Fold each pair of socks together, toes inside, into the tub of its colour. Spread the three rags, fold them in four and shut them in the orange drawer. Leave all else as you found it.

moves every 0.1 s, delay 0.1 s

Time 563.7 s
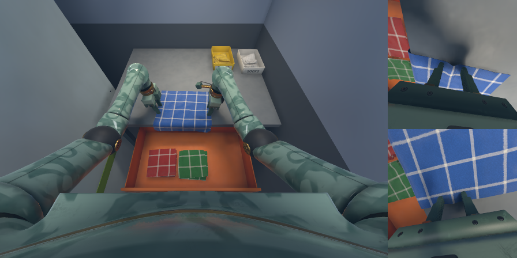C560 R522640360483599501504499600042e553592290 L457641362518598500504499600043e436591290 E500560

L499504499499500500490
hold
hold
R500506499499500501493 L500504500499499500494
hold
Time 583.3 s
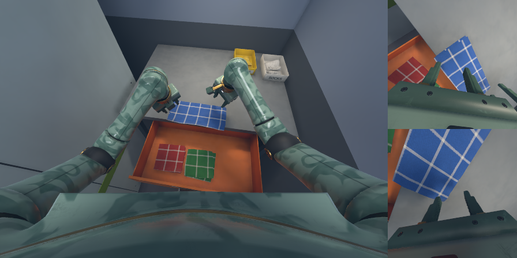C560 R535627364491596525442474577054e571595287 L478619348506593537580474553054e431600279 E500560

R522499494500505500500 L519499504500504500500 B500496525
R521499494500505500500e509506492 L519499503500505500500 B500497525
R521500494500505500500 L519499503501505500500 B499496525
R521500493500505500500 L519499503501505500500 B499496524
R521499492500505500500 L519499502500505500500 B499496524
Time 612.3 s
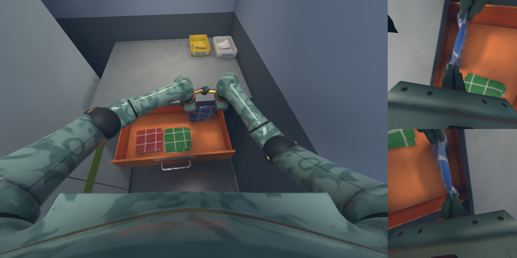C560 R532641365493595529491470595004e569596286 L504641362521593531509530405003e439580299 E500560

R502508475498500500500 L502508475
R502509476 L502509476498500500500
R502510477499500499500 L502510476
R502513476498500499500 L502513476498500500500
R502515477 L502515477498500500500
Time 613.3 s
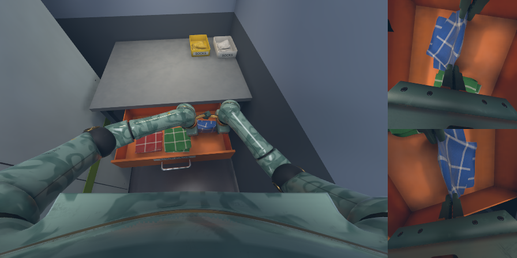C560 R534657340494597523491477597004e577608267 L507658338522594525509523403003e433591289 E500560

R502524480497500500500 L502523481497500500500e503507493
R502519483497500499500 L501520484498500500500
R501514487498500499500 L501514487498500500500
R501511489498500500500 L501511488497500500500
R501508491498500500500 L501508491
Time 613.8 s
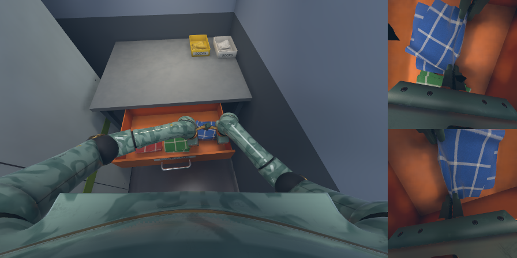C560 R535668332495598519491481598004e579610261 L508668329522595521509519402003e434595285 E500560

R501503495498500500500 L500504496499500500500
R500501498 L499501498499500500500
hold
hold
R500499500 L500500500
R500499500500500500504 L500500500500500500510
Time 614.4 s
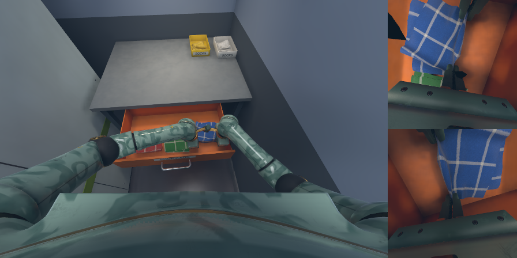C560 R535670330495598517491483598004e579610260 L508670327522596519510517402003e434596284 E500560

L500500500499500500505
R500500500499500500507
R500500500498500500500 L500499500499500500500
R500499500498500500506 L500499500498500500514
R500499500
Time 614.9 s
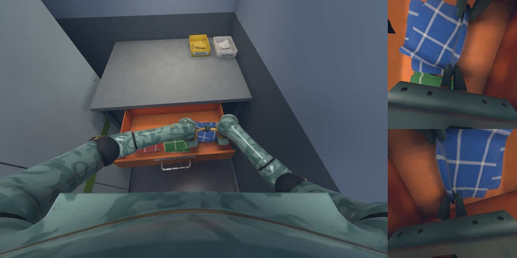C560 R535670330495599515490485598014e578610261 L508670327522596518510516402006e435596285 E500560

R500500499497500499500 L501499499497500499500
R500500496493500499500 L501499496493500499500
R500499494490500499500 L500500494490500499500
R501499492489500499500 L501500492489500499500
R501499490488500499503 L501499489488500499500
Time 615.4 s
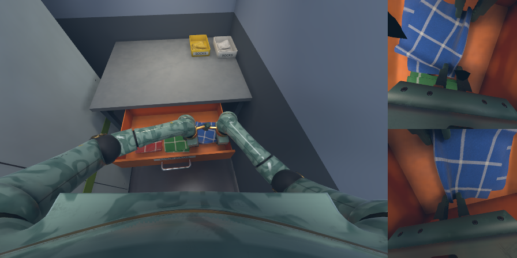C560 R535670329496600506490494599020e576610264 L508670326523597508510506401020e436595286 E500560

R501498485486500499500 L501498486486500499500
R501489485489500499510 L501490486489500499510
R500473492499500500500 L501473491499500500500
R500462498507500501514e504505488 L500461498507500501509
R500459503510500501500 L499458503510500501500
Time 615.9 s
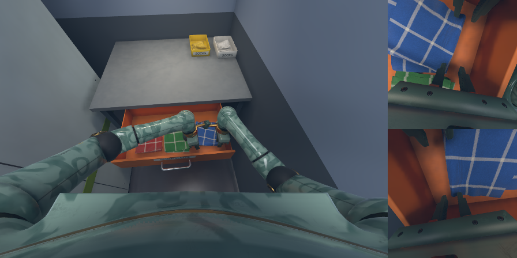C560 R536664323497599489490510599030e573609265 L509665320525597492510490401030e435593287 E500560

R500459508511500500504 L499459507511500501504
R499460513511500500500 L499461512511500501500
R498461516511500501504 L499461517511500501504
R498463520511500501500 L498463520511500501500
R498470518509500501500 L499470518509500501500
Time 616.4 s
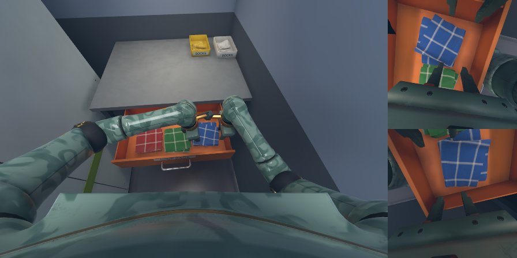C560 R535643328496600509490491599042e575610263 L508643325523597512510509401042e428586292 E500560

R499484510 L499484510
hold
hold
R500500500
R499507501498502499517 L491501497500500501494
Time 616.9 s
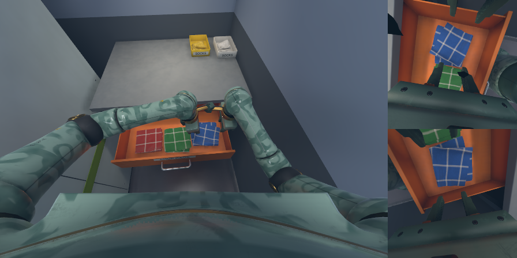C560 R535635332495598517490483598042e575609266 L507635330522596519510517402042e427583295 E500560

R496521504493505497500 L471501492501500503500
R494533505490507495525 L456502489501499505488
R495535503489508495500 L453502489501499506500
R498534501491507496500 L457502489500499506500
R499533499495504498500 L463501490500499505500
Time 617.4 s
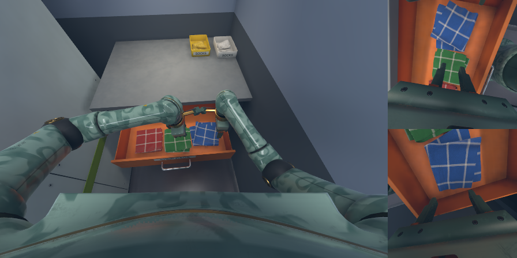C560 R533649334502600502500498600075e570607271 L490636325515597521510520402030e415582291 E500560

R500532499 L465501491500499504500
R500530499 L469501492500499504500
R501524499 L476500493500500503500
R501512500 L489500497500500502500
hold
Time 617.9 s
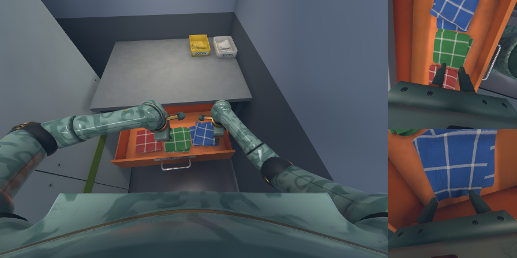C560 R533664334504600499502501600075e569606272 L475637321509597521509521403030e402579285 E500560

hold
hold
R500506499
R500512499
R500513499
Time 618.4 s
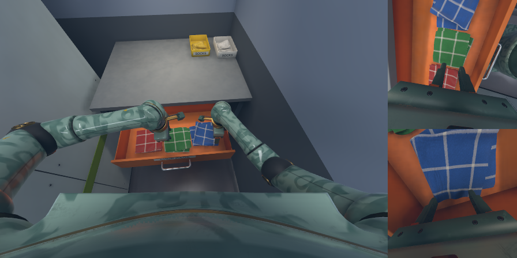C560 R533666334503600499502501600075e569606272 L475637321508597521510520403030e402579285 E500560

R500510499
R500507499
R500506500
R500504500
R500503500
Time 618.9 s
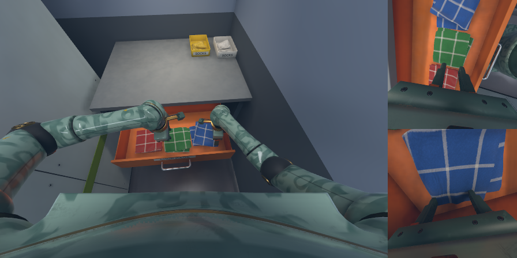C560 R533671334504600499502500600075e569606273 L475637321508597521510520403030e402578285 E500560

R500502499
hold
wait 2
R500500500
R500501500
R500502500
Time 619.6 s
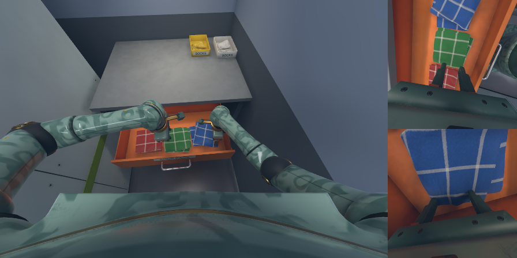C560 R533672334503600499502500600075e569606273 L475637321508597521510520403030e402579285 E500560

hold
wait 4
R500501499
R500502499500499500500
R499502500500498500500
R499502501500497500504
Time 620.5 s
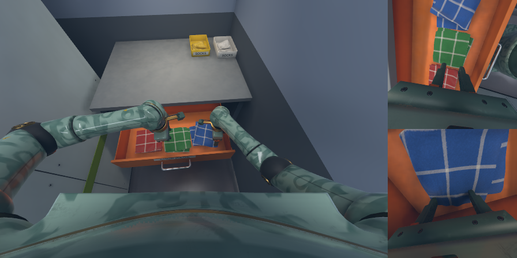C560 R533673334503600500502500600075e569606273 L475637321508597521510520403030e402579285 E500560

R499502502500497500500
R499501502499496500504
R499501501499496500500
R499502501499497500504
R499502502499497500500
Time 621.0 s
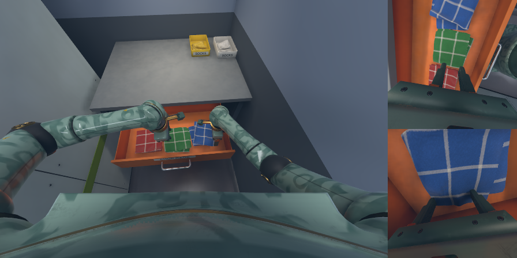C560 R532673335503600501496500600083e568605274 L475637321508597521510520403030e402579285 E500560

R498501502499497500504
R498502502499497500500
R499502501499497500504
hold
hold
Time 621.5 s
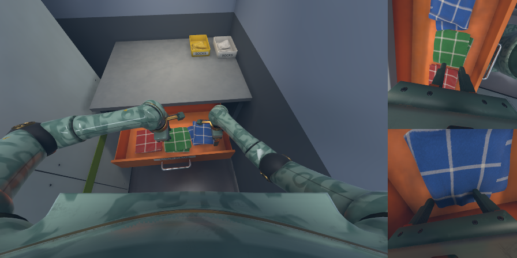C560 R532673337503600501491499600094e568605275 L475637321508597521510520403030e402579285 E500560

hold
R499502500
R499502502499500500494
R500502503
R500502502499500500493
R500502502
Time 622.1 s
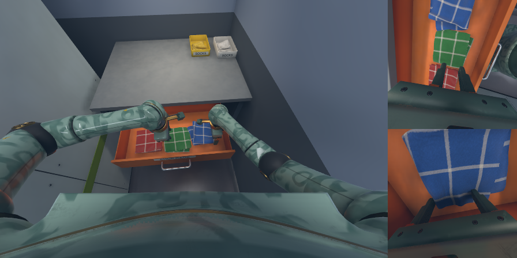C560 R532673338503600501490499600083e567604276 L475637321508597521510520403030e402579285 E500560

R500501502
hold
hold
hold
R500502499499500500494
hold
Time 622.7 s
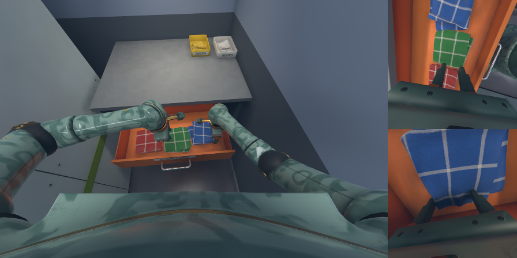C560 R531673339503600501490499600083e567604277 L475637321508597521510520403030e402579285 E500560

hold
hold
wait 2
R500493499
R500486499
R500485500
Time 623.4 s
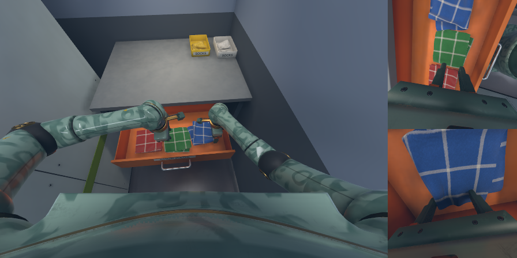C560 R531671338503600501490500600077e567604276 L475637321508597521510520403030e402579285 E500560

R500489500500500499493
R500494502
R499497504500501500489
R499499504501501500500
R499500504
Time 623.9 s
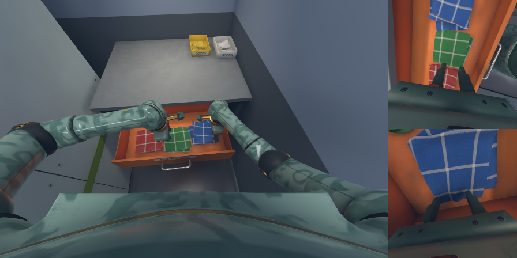C560 R531667340504600501491500600062e567603277 L475637321508597521510520403030e402578285 E500560

R499503502
R500506501
R501510500
R501512499
R500511499
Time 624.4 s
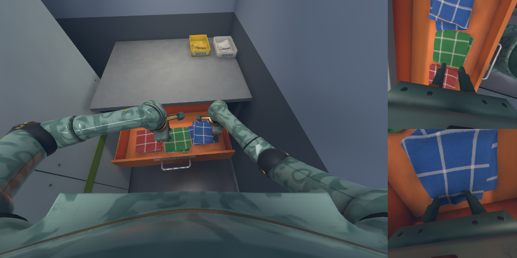C560 R531670340504600501491499600062e566603278 L475637321508597521510520403030e402578285 E500560

R500508500
R499505501
R499503501500499501504
R499503501500498501500
R500503501500498500507 L500500500
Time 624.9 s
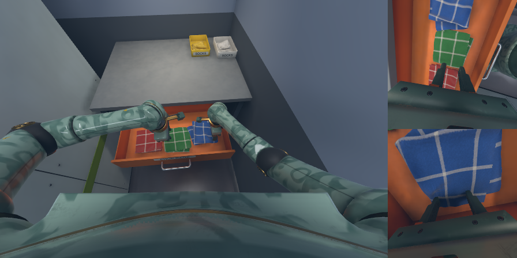C560 R531673341503600502490499600065e565602279 L475637322508597521510520403030e402579285 E500560

R500502501
R500503501500499500504
R499503502500498500500
R499502501500498500505
R499503501
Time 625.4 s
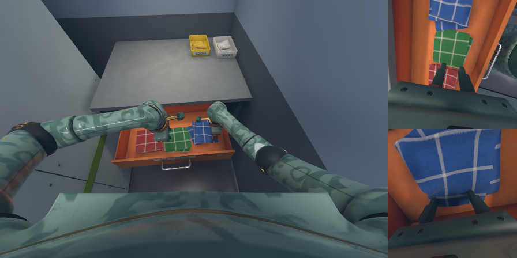C560 R530673342503600502487498599077e565602280 L475637321508597521510520403030e402579285 E500560

R500502501500499500504
R500502501
hold
hold
hold
R500494499
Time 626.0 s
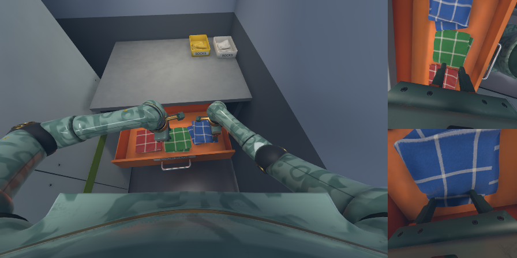C560 R530673343503600502486498599080e564601281 L475637321508597521510520403030e402579285 E500560

R500487499
R500483500
R500483500500501501496
R499486500500506502500
R498489501500511504492
